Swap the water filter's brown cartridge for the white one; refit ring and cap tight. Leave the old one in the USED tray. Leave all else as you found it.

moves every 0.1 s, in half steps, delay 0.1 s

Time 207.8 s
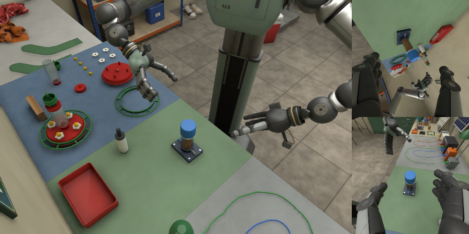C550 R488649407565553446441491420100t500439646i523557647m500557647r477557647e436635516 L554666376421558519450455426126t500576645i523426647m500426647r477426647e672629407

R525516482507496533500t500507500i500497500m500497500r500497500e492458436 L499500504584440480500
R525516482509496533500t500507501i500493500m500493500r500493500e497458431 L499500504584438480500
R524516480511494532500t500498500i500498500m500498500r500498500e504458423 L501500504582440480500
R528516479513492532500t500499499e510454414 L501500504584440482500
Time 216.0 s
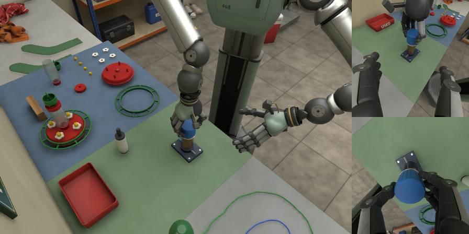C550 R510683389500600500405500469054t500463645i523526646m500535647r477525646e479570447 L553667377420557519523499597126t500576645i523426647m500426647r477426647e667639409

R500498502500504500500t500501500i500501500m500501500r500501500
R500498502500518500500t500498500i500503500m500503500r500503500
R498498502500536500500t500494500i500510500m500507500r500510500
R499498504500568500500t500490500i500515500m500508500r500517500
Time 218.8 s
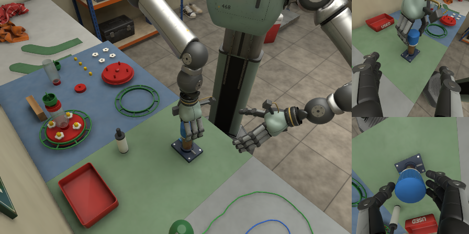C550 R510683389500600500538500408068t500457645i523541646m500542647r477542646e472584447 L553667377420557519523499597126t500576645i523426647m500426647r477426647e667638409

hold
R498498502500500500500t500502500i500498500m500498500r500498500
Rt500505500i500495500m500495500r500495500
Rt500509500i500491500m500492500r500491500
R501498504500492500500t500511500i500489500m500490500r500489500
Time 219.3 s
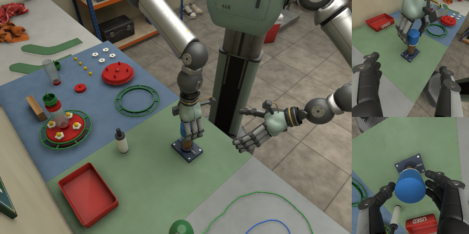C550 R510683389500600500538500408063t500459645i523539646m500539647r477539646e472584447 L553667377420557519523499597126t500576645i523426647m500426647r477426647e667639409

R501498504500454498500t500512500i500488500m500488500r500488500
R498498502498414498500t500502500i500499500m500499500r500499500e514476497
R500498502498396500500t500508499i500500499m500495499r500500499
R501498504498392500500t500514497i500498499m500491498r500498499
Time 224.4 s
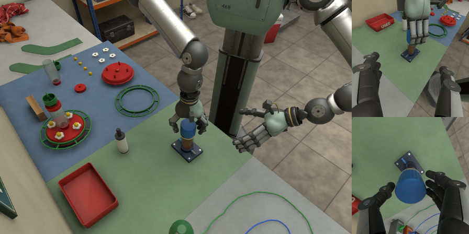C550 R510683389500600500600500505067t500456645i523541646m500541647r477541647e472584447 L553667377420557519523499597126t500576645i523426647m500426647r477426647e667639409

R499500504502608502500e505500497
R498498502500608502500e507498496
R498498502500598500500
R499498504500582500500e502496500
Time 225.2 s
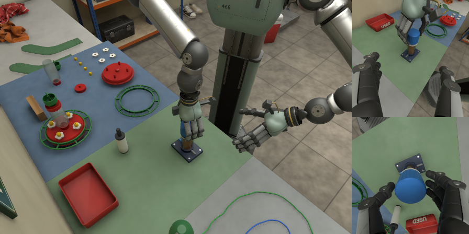C550 R510683389500600501538501408067t500456645i523541646m500541647r477541647e472584447 L553667377420557519523499597126t500576645i523426647m500426647r477426647e667639409

Rt500502500i500498501m500498500r500498500
Rt500505500i500495501m500495500r500495500
Rt500509500i500491500m500492500r500491500
R499498504498492500500t500511500i500489500m500489500r500489500
R498498502498456500500t500512500i500488500m500488500r500488500
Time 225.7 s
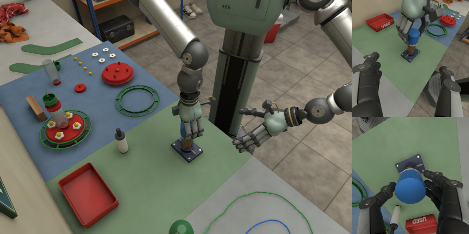C550 R510683389500600501539501408057t500461645i523535647m500536647r477535647e472584447 L553667377420557519523499597126t500576645i523426647m500426647r477426647e667639409

R498498502498414498500t500502500i500499500m500498500r500499500e514476497
R501496504498394498500t500507498i500500499m500495498r500499499
R501496504498392500500t500514497i500497499m500491498r500498499
R500498502498392500500t500516496i500494499m500489498r500495499
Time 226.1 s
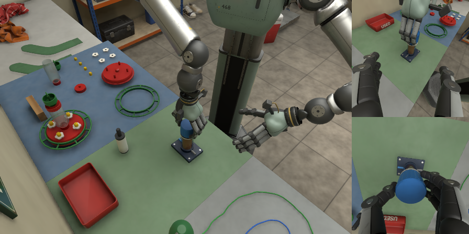C550 R510683389500600500586500450053t500465645i523530646m500536647r477530646e473579447 L553667377420557519523499597126t500576645i523426647m500426647r477426647e667639409

R500498502500394498500t500518496i500492499m500486498r500493499e523472495
R501496504500392498500t500518496m500485498r500493499
R501496504498392500500r500494499 L501498504
R501496504498392500500m500485497e514484499
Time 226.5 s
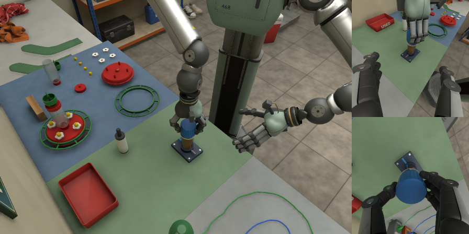C550 R510683389500600501596499528051t500466645i523528646m500535647r477527646e477573447 L553667377420557519523499597126t500576645i523426647m500426647r477426647e667639409

R501496504498392498500e506496499
R501496504498392498500e502504498
R501496506498394500500e502504498
R501496506498392500500e503502497
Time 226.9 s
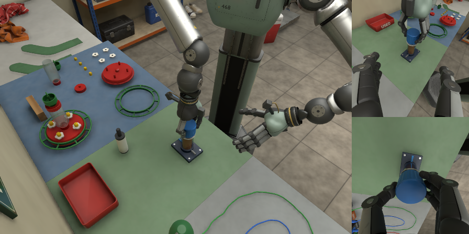C550 R510682388500600500545499589051t500466645i523527646m500535647r477527646e479571447 L553667377420557519523499597126t500576645i523426647m500426647r477426647e667639409

R501496506498394498500e503502497
R499496506498392498500e502500500
R499496506498392500500e503504497
R499496506498394500500e503504497
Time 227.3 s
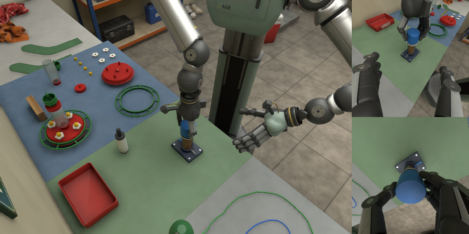C550 R510682389500600500465500594051t500465645i523527646m500535647r477526646e479570447 L553667377420557519523499597126t500576645i523426647m500426647r477426647e667639409

R499496506498394498500e502502498
R499496506498392498500e500506498
R499498504498392498500e502504498
R501496504498392498500e503502497
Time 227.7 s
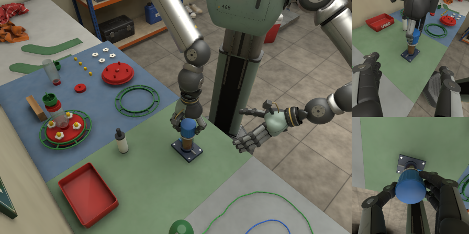C550 R510682389500600500408500540051t500466645i523527646m500535647r477526646e479570447 L553667377420557519523499597126t500576645i523426647m500426647r477426647e667639409

R501496506498398498500e500506498
R499498504500424498500
R499498504500452498500
R499496504500476498500
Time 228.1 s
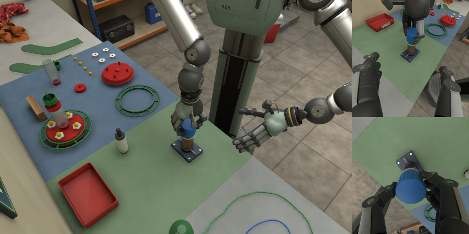C550 R510682389500600501403500475051t500466645i523527646m500535647r477527646e479570447 L553667377420557519523499597126t500576645i523426647m500426647r477426647e667639409

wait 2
Rt500514497i500495499m500489498r500496499
Rt500505499i500498500m500496500r500499500
Rt500499500i500501500m500501500r500501500
R499498504500502500500
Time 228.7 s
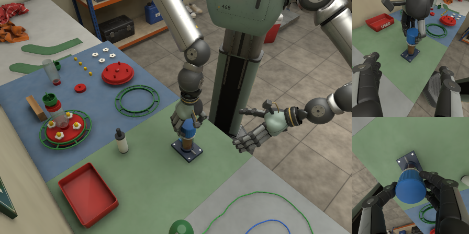C550 R510682389500600500405500469053t500465645i523528646m500536647r477527646e480569447 L553667377420557519523499597126t500576645i523426647m500426647r477426647e667639409

R498498502500516500500t500499500i500501500m500501500r500501500
R498498502500534500500i500501500r500501500
R497498503500564500500t500497500i500503500m500503500r500503500
R497498503500590500500t500493500i500510500m500507500r500509500
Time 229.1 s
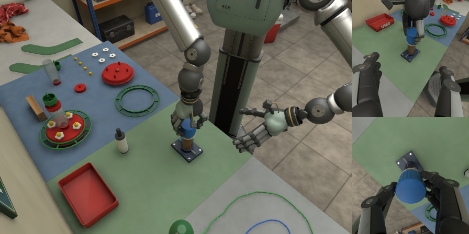C550 R510682389500600500401500487056t500464645i523529646m500537647r477529646e479570447 L553667377420557519523499597126t500576645i523426647m500426647r477426647e667639409

R497500503502602500500t500490499i500513500m500508499r500512500
R498500502502602500500t500493499i500510500m500505499
R500500502500602500500t500498500i500505500m500501500
R500498502500602502500m500498500
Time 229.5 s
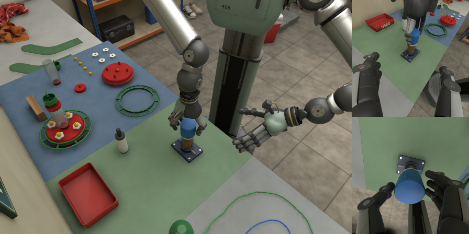C550 R510682389501600500420500559071t500455645i523541646m500544646r477540646e475576447 L553667377420557519523499597126t500576645i523426647m500426647r477426647e667639409

R499498504502602502500m500497500
R499498504502602500500
R498500502500604500500e494522499
R498498502500604502500e502508498
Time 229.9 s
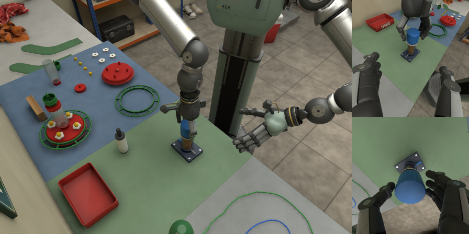C550 R510682389500600500484500599068t500456645i523541646m500542646r477541646e472583447 L553667377420557519523499597126t500576645i523426647m500426647r477426647e667639409

R499498504502604500500e505500497
R499498504502602500500e503504497
R498498502502604500500e505500497
R498500502502604500500e505502497
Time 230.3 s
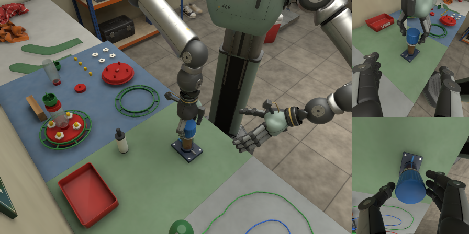C550 R510682389501600500559499581067t500457645i523541646m500542646r477541646e471584448 L553667377420557519523499597126t500576645i523426647m500426647r477426647e667639409

R499498504500602502500e505500497
R501498504500604502500e503504497
R501498504500602500500e503504497
R499500504502602500500e503506497
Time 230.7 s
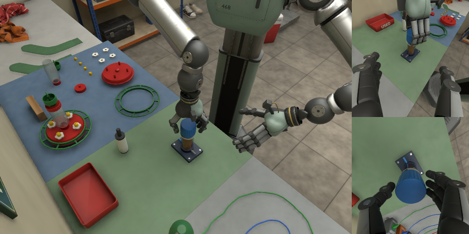C550 R510682389500600500599500516067t500457645i523541646m500542646r477541646e472584447 L553667377420557519523499597126t500576645i523426647m500426647r477426647e667639409

R497498503502604500500e505500497
R498498502502602500500e503504497
R501498504500602500500e505500497
R499498504500604500500
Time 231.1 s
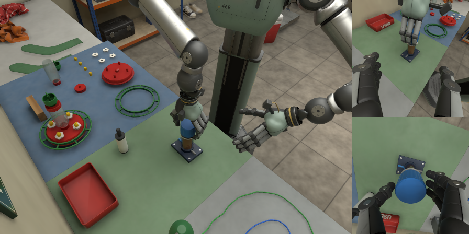C550 R510682389500600501582500442067t500457645i523541646m500542646r477541646e472584447 L553667377420557519523499597126t500576645i523426647m500426647r477426647e667639409

R498498502500602500500e503504497
R498500502502600500500e507496496
R501496504502590500500e507494496
R499498504500576500500
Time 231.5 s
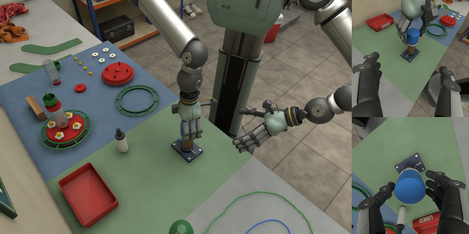C550 R510682389500600500518500402067t500457645i523541646m500542646r477541646e472584447 L553667377420557519523499597126t500576645i523426647m500426647r477426647e667639409

R499498504500544500500
hold
R498498502500502500500
hold
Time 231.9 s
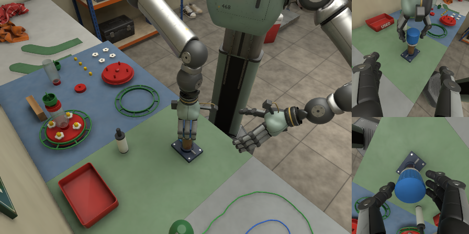C550 R510682389500600500491500400067t500457645i523541646m500542646r477541646e471585448 L553667377420557519523499597126t500576645i523426647m500426647r477426647e667638409

Rt500502500i500498500m500498500r500498500
Rt500505500i500495500m500495500r500495500
Rt500509500i500491500m500491500r500491500
Rt500511500i500489500m500489500r500489500
R500498502500492500500t500512500i500488500m500488500r500488500
R501498504500454500500t500504499i500499500m500498500r500499500e510484498
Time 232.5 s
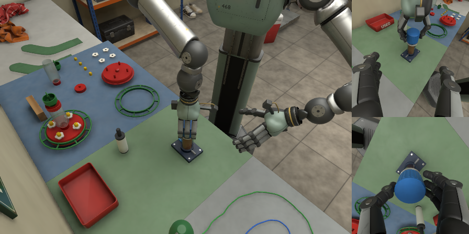C550 R510682389500600500491500400054t500463645i523534647m500535646r477533646e471585448 L553667377420557519523499597126t500576645i523426647m500426647r477426647e667638409

R500498502498414500500t500513497i500497499m500493499r500497499
R500498502498394500500t500523493i500493498m500487497r500494498
R500498502498390498500t500526492i500490498m500484497r500491498e516474497
R500498502498388498500t500528491i500488497m500480496r500489498
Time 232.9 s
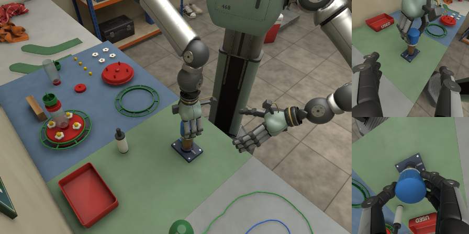C550 R510682389500600500543500410052t500466645i523529646m500535647r477528646e473580447 L553667377420557519523499597126t500576645i523426647m500426647r477426647e667639409

R502496502498390498500e522466497
R502496502500390500500m500479495
R503496503498390500500
R501496504498392498500
